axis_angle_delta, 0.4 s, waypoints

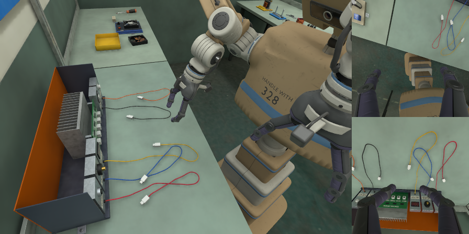R 397 -227 195, 34 -17 -92, 37 93 -3, 52, tips 0 -40 146, 0 28 147. L 390 126 353, 0 0 -100, 0 -100 0, 126, tips 0 75 146, 0 -74 147. Base. Camera 672 146 646, -43 -55 -71, -81 59 4

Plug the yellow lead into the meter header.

right position: 1.2 -1.1 -5.0; rotation: -0.18 -0.74 -0.64 7.9; gripper: 3.1; thumb: 0.0 1.4 0.0; index: 0.0 -0.7 0.0
left position: 0.0 0.0 0.0
base: 0.0 0.0 0.0
